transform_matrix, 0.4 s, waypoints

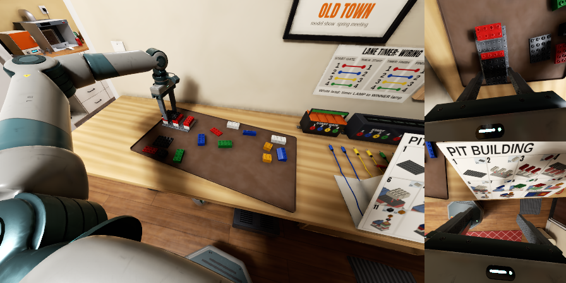R 416 -436 253, 0 0 -100, 0 -100 0, 128. L 626 488 64, 0 0 -100, -100 -5 0, 73. Base. Head 23 46. Camera 129 32 499, 64 27 -72, 39 -92 0
right matrix: 1.000 0.000 -0.003 0.416 0.000 -1.000 0.001 -0.436 -0.003 -0.001 -1.000 0.253; gripper: 0.128
left matrix: 0.047 -0.999 0.003 0.626 -0.999 -0.047 0.002 0.488 -0.002 -0.003 -1.000 0.064; gripper: 0.073
base: 0.000 0.000 0.000
head: 0.403 0.794

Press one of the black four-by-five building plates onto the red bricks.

right matrix: 1.000 0.000 -0.001 0.415 0.000 -1.000 0.001 -0.437 -0.001 -0.001 -1.000 0.253
left matrix: 0.056 -0.998 0.001 0.626 -0.998 -0.056 0.003 0.489 -0.002 -0.001 -1.000 0.080
